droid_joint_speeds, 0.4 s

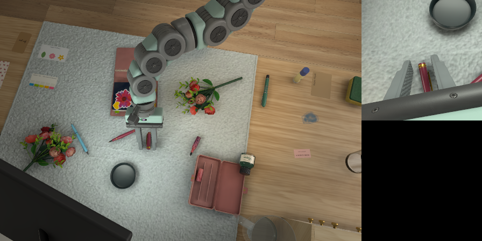R joints 53 -1 -11 24 11 -26 112, 554 -174 25, 58 10 -81, 17 -98 0, 34. Torso joints 498. Base. Camera 684 -30 891, -26 -6 -96, -19 98 -1

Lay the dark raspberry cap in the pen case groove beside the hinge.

[0.01, 0.01, 0.00, -0.02, 0.01, 0.02, -0.01, 0.92, 0.000, 0.000, 0.000, 0.000]
